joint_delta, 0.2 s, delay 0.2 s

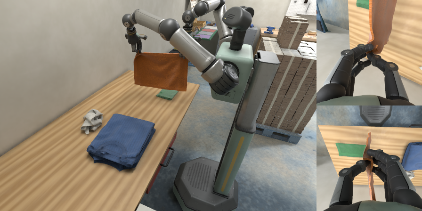R joints 152 29 -103 123 -74 54 90, 352 -98 1246, -1 -1 -100, -8 100 -1, 0, tips 0 -6 143, 23 4 144, 0 11 147, -23 3 144. L joints 126 -3 -131 47 -39 67 86, 688 -65 1241, 3 -46 -89, -7 88 -46, 0, tips 0 4 143, 23 0 144, 0 -14 149, -23 -1 143. Torso joints 756. Base. Camera 78 1070 1635, 30 -78 -55, -93 -38 3

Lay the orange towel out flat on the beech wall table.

R509497498491496509491500t500507496i500500500m500492498r500499500 L505497498492496511497500t500492496i500500500m500514495r500500500 T468 B500500500
